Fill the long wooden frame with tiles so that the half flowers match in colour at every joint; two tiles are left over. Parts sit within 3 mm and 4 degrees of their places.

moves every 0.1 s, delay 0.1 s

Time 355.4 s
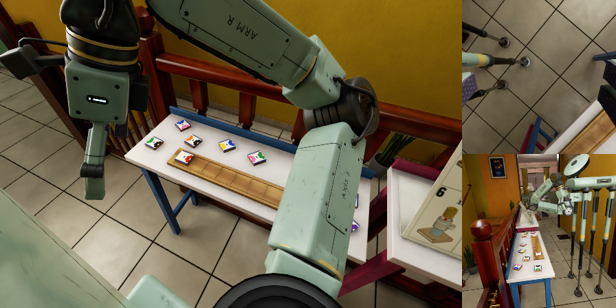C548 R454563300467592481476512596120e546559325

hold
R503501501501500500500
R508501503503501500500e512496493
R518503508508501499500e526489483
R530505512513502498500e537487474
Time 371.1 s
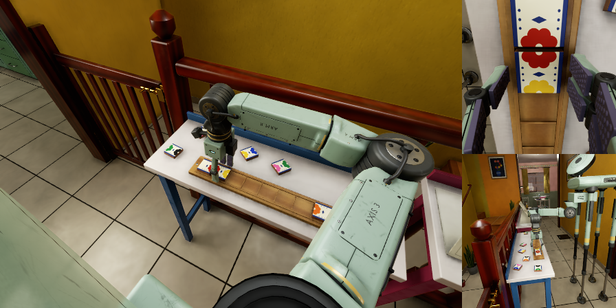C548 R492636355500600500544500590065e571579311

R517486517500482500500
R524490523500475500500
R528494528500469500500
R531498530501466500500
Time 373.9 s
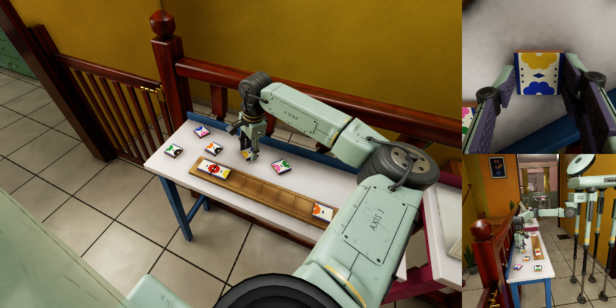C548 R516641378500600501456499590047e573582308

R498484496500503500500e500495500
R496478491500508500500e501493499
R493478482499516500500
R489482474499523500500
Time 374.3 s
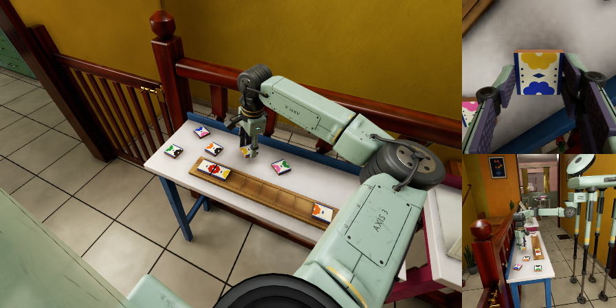C548 R514633374500600501468499595048e575580307

R487489466500529500500
R485494462500533500500
R485500463499534501500
R484504464499533501500
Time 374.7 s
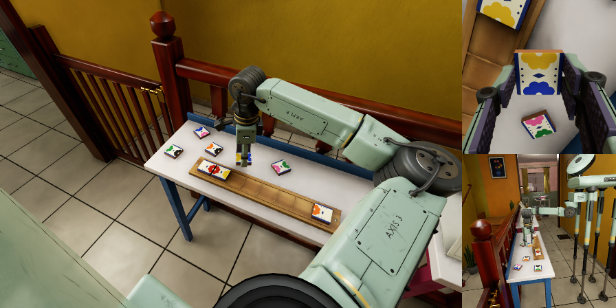C548 R509630361501600501507499600048e577578304

R487507469499527500500
R491509478499519500500
R495509488499511501500
R498507495500506501500
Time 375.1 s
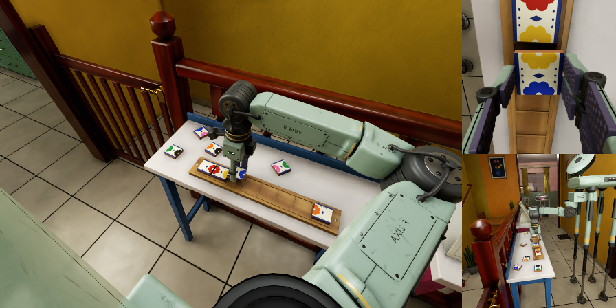C548 R504633349501600500542500591048e580578301

R499504498500502500500
R500501500
hold
hold
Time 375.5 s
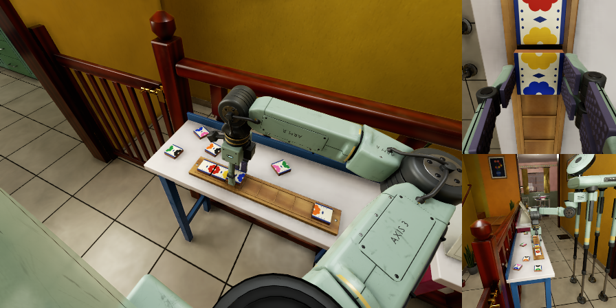C548 R503634349500600500544500590048e580579301

hold
R500503500
R500506500
R500508500
R500507500
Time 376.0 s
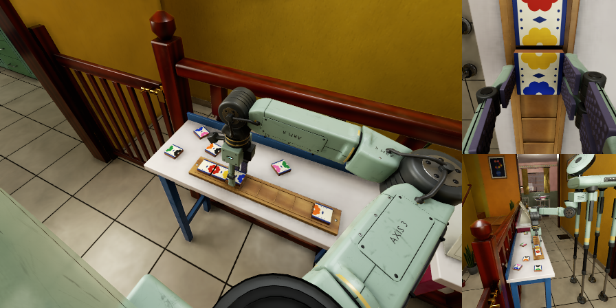C548 R503636348500600500544500590048e580580301

R500506500
R500505500
hold
hold
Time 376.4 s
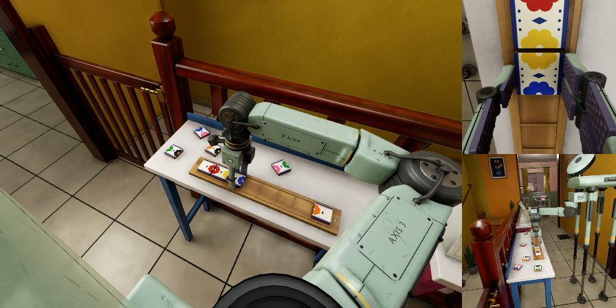C548 R503638349500600500544500590048e580580301

R500501500500500500510
R500501500500500500508
hold
hold
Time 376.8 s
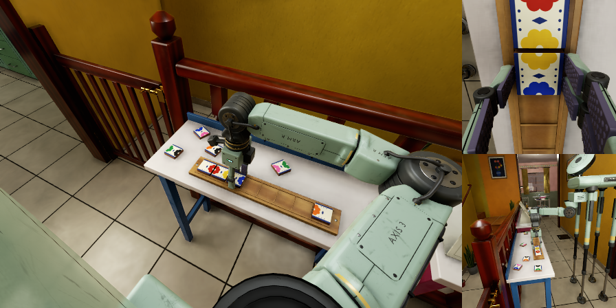C548 R504638348500600500544500590055e580580301

R500499500500500500504
R500497500
R500494501
R497490505501501500500
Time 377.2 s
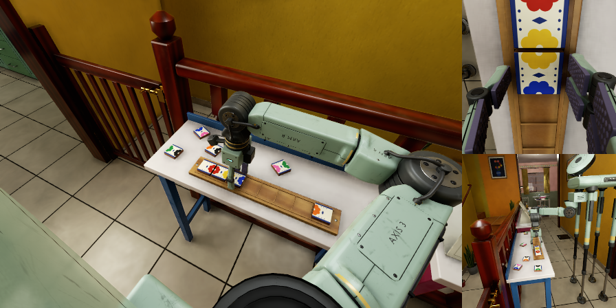C548 R504638348500600500544500590060e580580301

R494485511503502501500
R488482522511505502500
R481481535518507503500
R476484543523509504500e489499512
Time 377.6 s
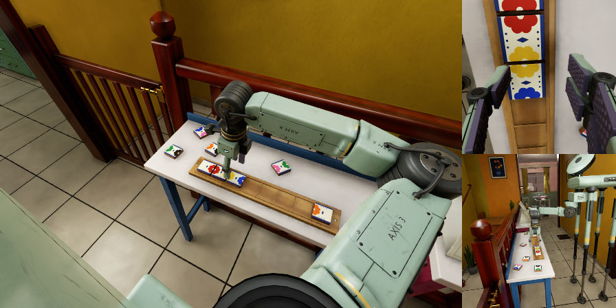C548 R498630358498599515551488585060e577576304

R473487548524510506500
R472491549518510508500
R472495550511510508500
R472499550504509506500
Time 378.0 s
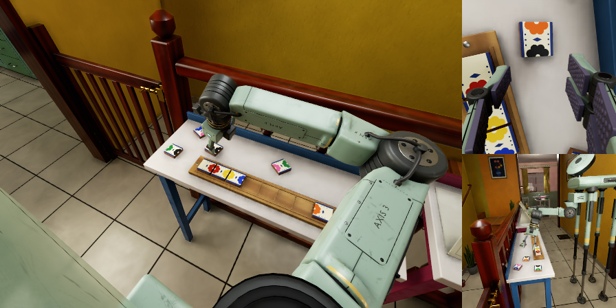C548 R488625376494592539563473573060e573577309

R473503548497509505500
R475507545488509503500
R477511541481509500500
R480515534478508498500
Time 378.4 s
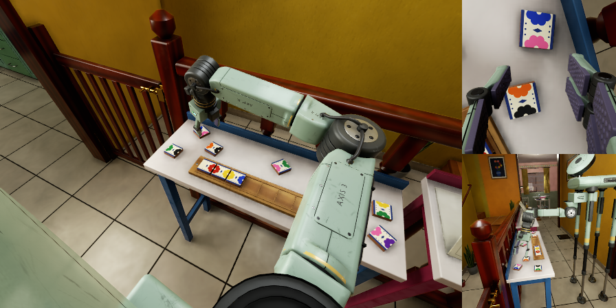C548 R476627398495596526575486565060e549577326

R483518526478506496500
R489516516482504496500
R494512507490502498500
R498507503497501499500
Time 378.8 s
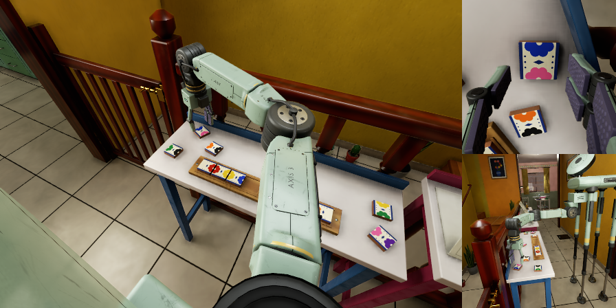C548 R471633406500600501578499562060e528578333

hold
hold
R501500500500500500500
hold
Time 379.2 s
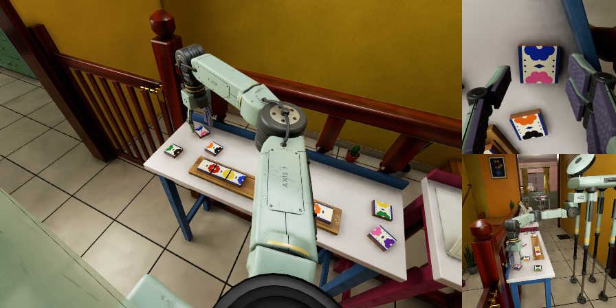C548 R471634407500600500579500562060e525579334

hold
hold
R499506500
R499511500
R499514500
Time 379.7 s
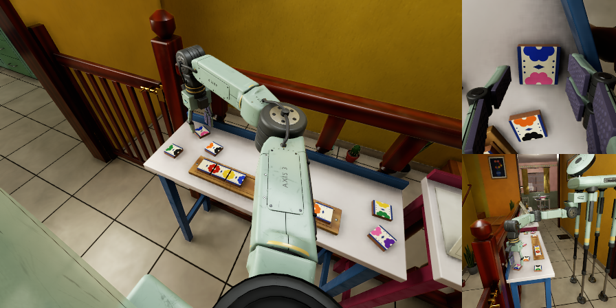C548 R471637407500600500579500562060e525580334

R500512500500500500495
R500509500
R500505500500500500481
hold
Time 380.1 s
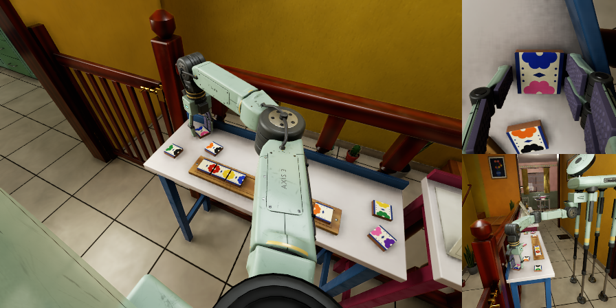C548 R471641407500600500579500562049e525582334

hold
hold
hold
hold
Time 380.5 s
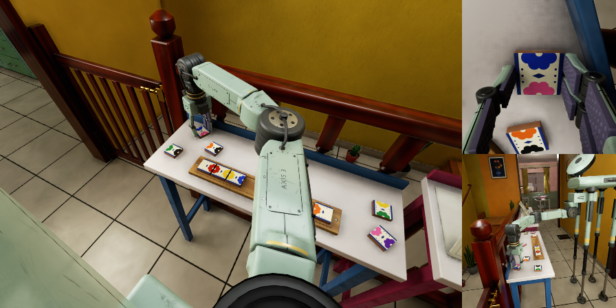C548 R471641407500600500579500562048e525582334

R500499500
R500496500500500500504
R501491499
R504484495500499500500
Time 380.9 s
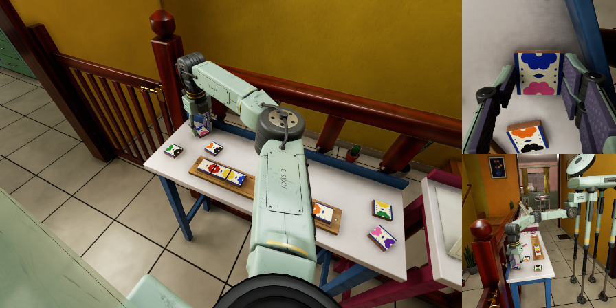C548 R471639406500600500579500562048e525581334

R508479488500498500500
R517478476500495500500
R526480464500493500500e550496484
R533488454499491501500
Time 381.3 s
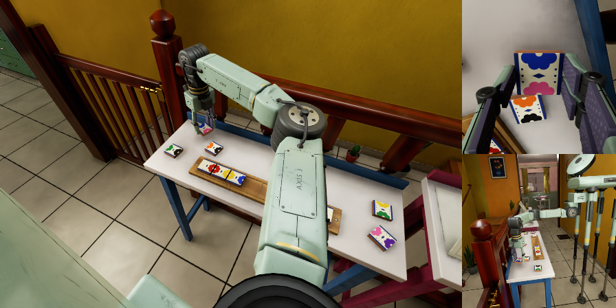C548 R476631399501600501575499566048e533578332

R536496448498490500500
R537500447498489500500
R538500446499489500500
R538500446498489500500
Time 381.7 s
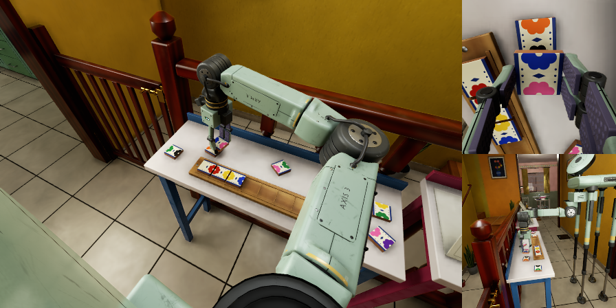C548 R491630377500600501564499576048e558580321

R538501445498489500500
R538502446498489500500e542509456
R536504449499489500500e537510455
R528507459499491500500e527510462
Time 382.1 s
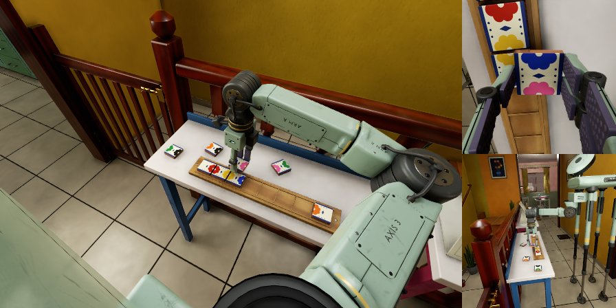C548 R509629351500600501550499587048e582581298

R521508470499494499500
R512509483499497499500
R505508492499498500500
R501504498
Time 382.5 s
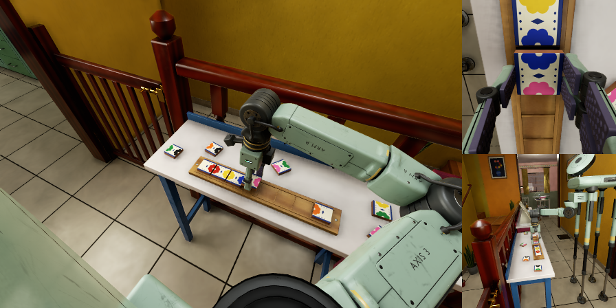C548 R515633343500600501545499590048e587584290

hold
hold
R500503500
R500506500500501500500
R500507500
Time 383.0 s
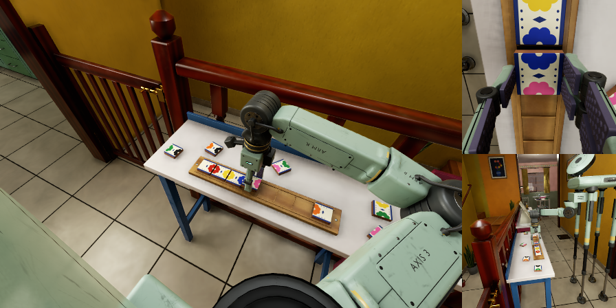C548 R515635343500600500544500590048e587586289

R500507500
R501506500
R501504500
R500502500
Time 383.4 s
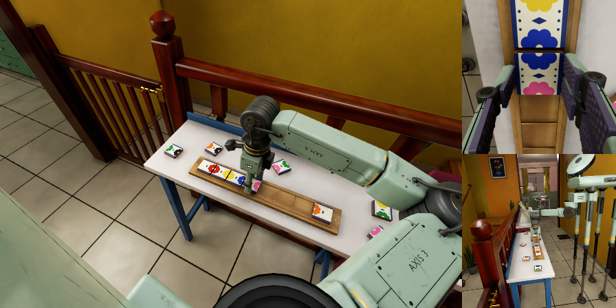C548 R515637343500600500545500589048e587587289

hold
hold
R500501500500500500510
R500501500500500500508
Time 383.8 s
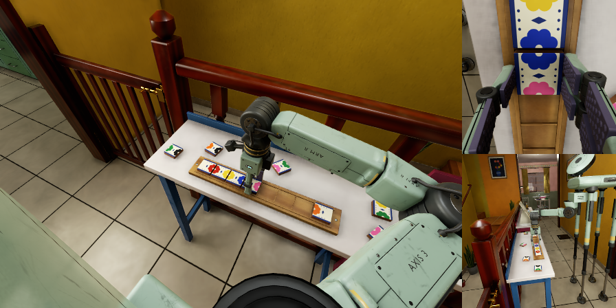C548 R515637343500600500545500589048e587587289

hold
hold
R500498500500500500509
R500496500
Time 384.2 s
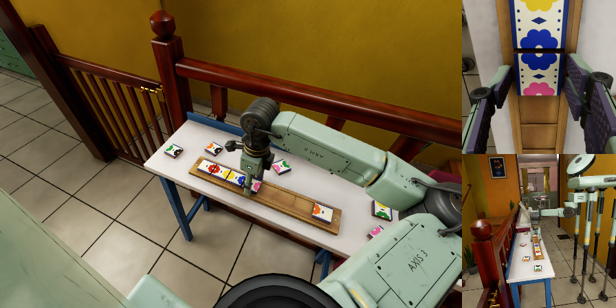C548 R515638343500600500545500589056e587587289

R502492502500498500500
R507487506500493500500
R517485513500484500500
R528487521500473500500e505486493
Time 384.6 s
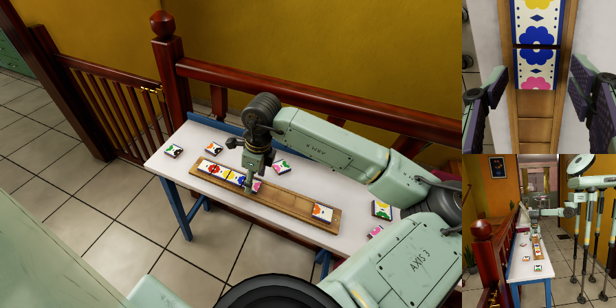C548 R518633344500600500538500593065e588584288

R537492528500464500500e504482492
R543497533500458500500e503490494
R540503530500461500500
R533508525500469500500
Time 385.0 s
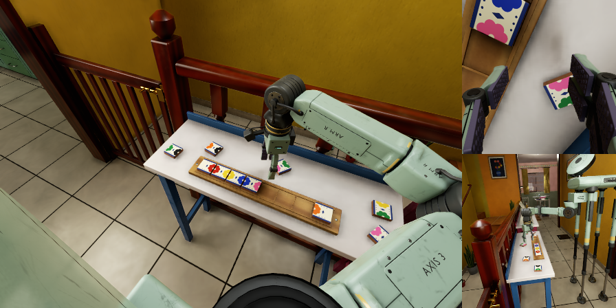C548 R532630355500600500492500600065e589579286

R522510517500479499500
R510509508501489499500
R503507503501495500500
hold
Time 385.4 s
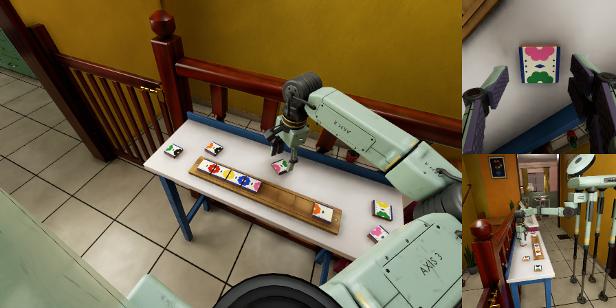C548 R542634363500600500459500591065e589582286

hold
hold
R500505500
R500511500
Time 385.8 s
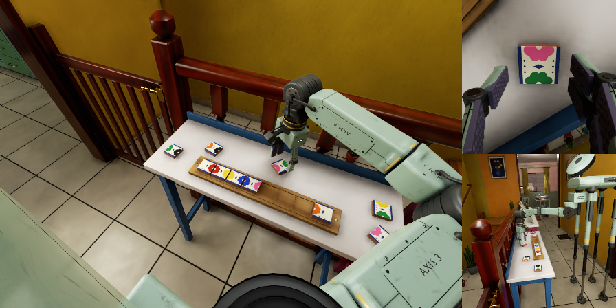C548 R542635363500600500458500591065e589582286

R500513500
R500512500500500499490
R499509500
R499505500500500500476
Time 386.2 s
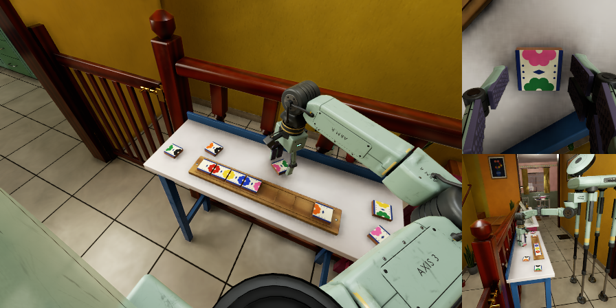C548 R542639363500600500459500591064e589584286

hold
hold
hold
hold
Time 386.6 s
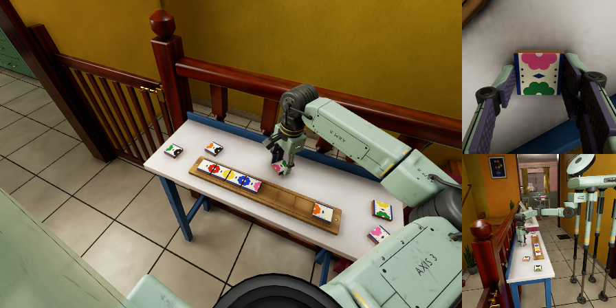C548 R542641363500600500459500591048e589584286

hold
R500499500
R500495500500500500504
R500490499500501500500
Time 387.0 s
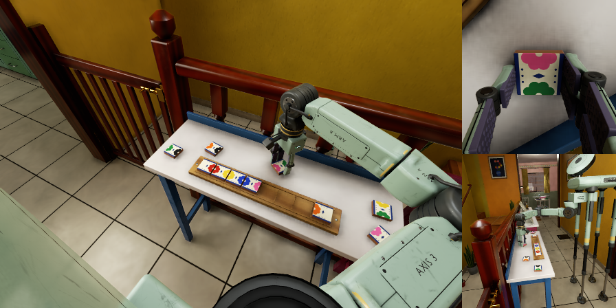C548 R542640363500600500459500591047e589584286

R498482495500505500500
R494477489500510500500
R488478478500521500500
R482483467500532500500
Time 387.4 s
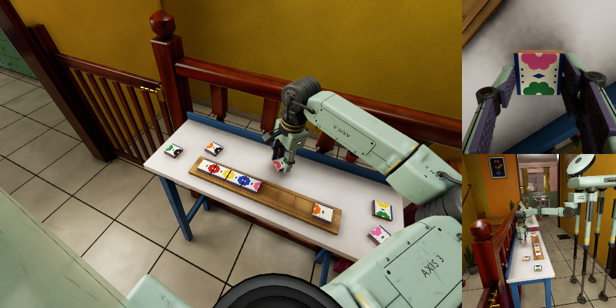C548 R541634361500600500466500594048e590581285

R477491459500540500500
R476499457499542501500e506500485
R479505463499536501500
R484509473499527501500
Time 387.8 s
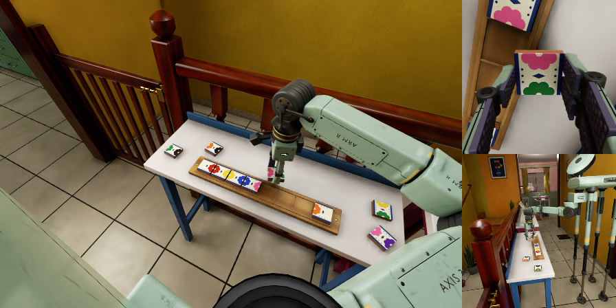C548 R532629345501600501519499598048e593578279

R491509485499516501500
R497508493499507500500
hold
R500502500
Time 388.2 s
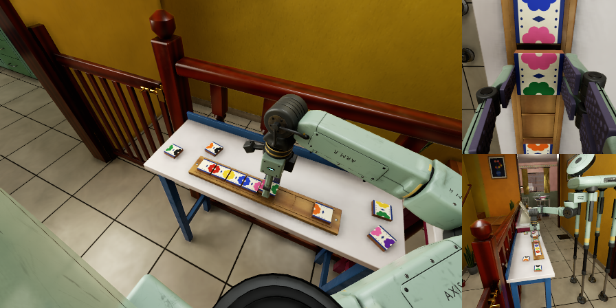C548 R527633336500600499545500589048e593579276

hold
hold
hold
R500502500
R499506500501500500500
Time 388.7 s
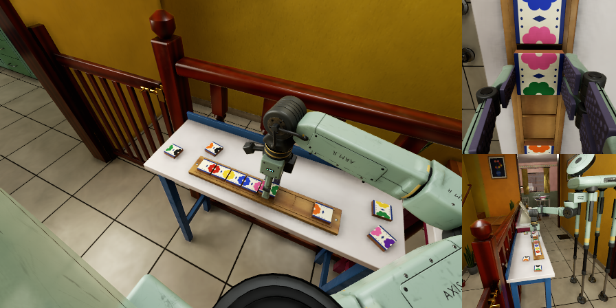C548 R527634337501600499545500590048e593580276

R499508501
R500508500
R500506500
R500504500
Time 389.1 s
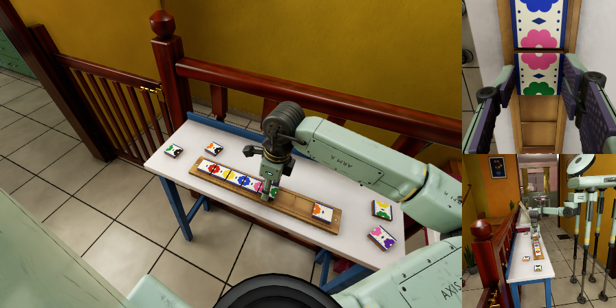C548 R527637337501600500545500590048e593581276

R500502500
hold
hold
R500501500500500501510
R500501500500500501508
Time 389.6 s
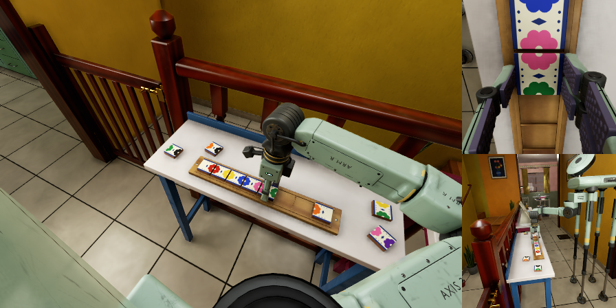C548 R527637337500600500545500590049e594582276

R500501500500500500500
hold
R500498500500500500509
R500496500
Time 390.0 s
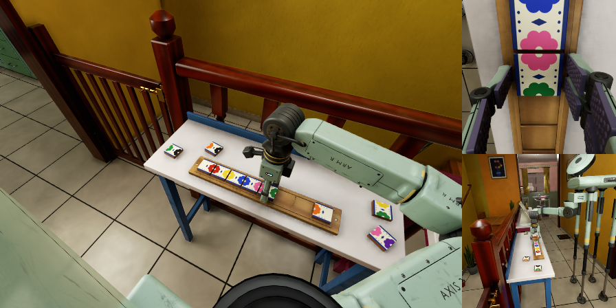C548 R527638337500600500545500590056e594582276

R498492502501500500500
R492487505502500499500
R481484511506500499500
R468482519513501499500
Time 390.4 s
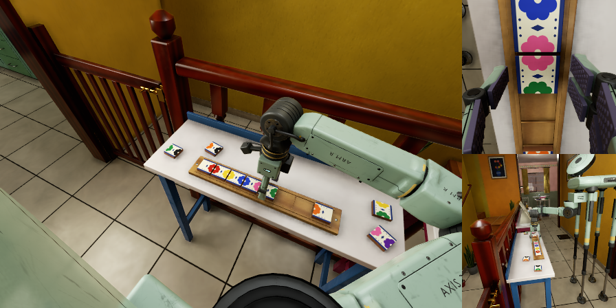C548 R523632339501600504545496589065e592579279

R457483526520502501500e487496527
R448486530524501503500e484501531
R444489532524501505500e480503535
R442491533521500508500
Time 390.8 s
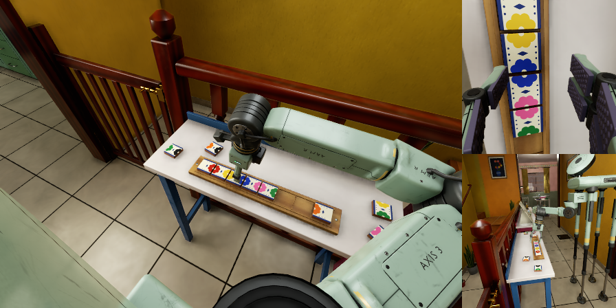C548 R502626352498593535547469583065e585577293

R442494533515500509500
R443497533507500508500
R442500532499500506500
R442504531491501504500
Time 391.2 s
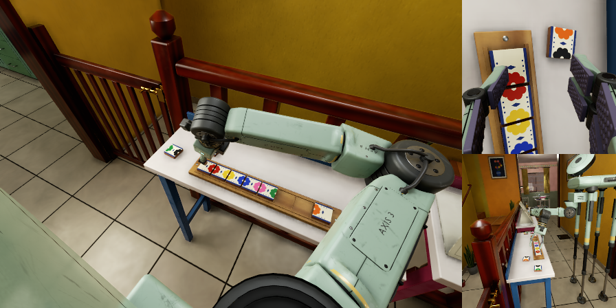C548 R481624364490588547551464578065e575579306

R443509531483501500500
R447512530478501496500
R452515526476501494500e424504537
R462518519477501493500
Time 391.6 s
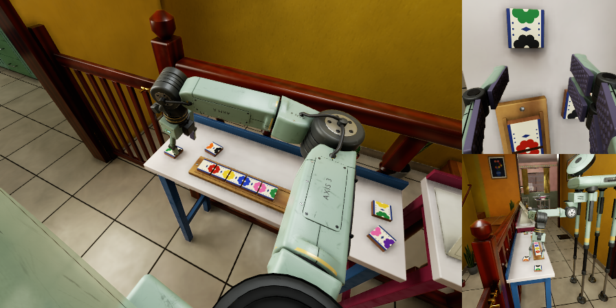C548 R454630378494598517552489585065e540580330

R476517511483501494500
R489513505491500496500
R497507502497500498500
R500503500
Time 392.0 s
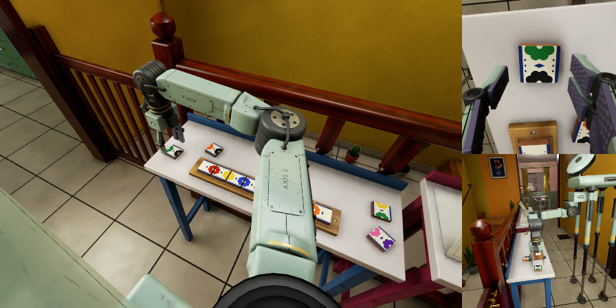C548 R448636381500600500552500585065e525581334

R500501500500500500500
hold
hold
R501505500
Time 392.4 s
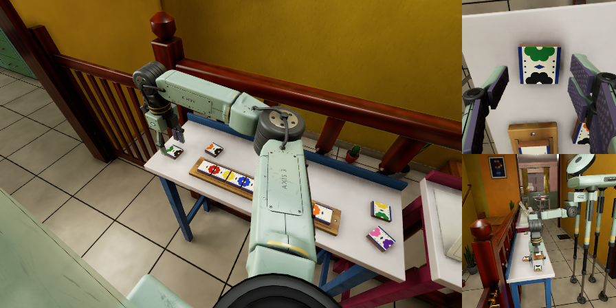C548 R448636381500600500552500585065e525582334

R501511500
R500514500
R500512500500500500490
R500508500
